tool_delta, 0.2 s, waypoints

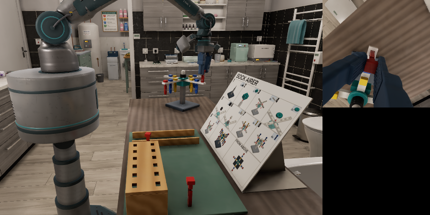R 213 184 1170, -2 100 -1, -74 -3 -67, 18. Base. Camera 413, 0 31 95, 100 1 0

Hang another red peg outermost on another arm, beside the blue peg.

R500499545500500500482 B501500500
